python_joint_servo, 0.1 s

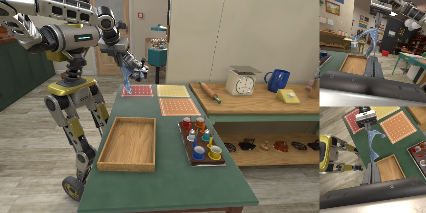R joints 130 38 -123 103 -34 63 -62, 404 -77 344, -13 48 -87, 96 27 0, 2. L joints -2 51 -23 117 142 -40 -97, 358 92 225, 26 -96 8, -96 -26 0, 2. Torso joints 428. Base. Camera 909 -700 543, -38 80 -46, 89 45 4
right.servo_j([2.266, 0.665, -2.140, 1.789, -0.601, 1.092, -1.086])
right.gripper.move(0.002)
left.servo_j([-0.037, 0.882, -0.410, 2.048, 2.483, -0.692, -1.693])
left.gripper.move(0.002)
torso.move(0.428)
base.move(0.000, 0.000, 0.000)

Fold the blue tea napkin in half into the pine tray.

right.servo_j([2.269, 0.673, -2.139, 1.780, -0.600, 1.107, -1.092])
right.gripper.move(0.000)
left.servo_j([-0.055, 0.884, -0.393, 2.038, 2.493, -0.711, -1.706])
left.gripper.move(0.000)
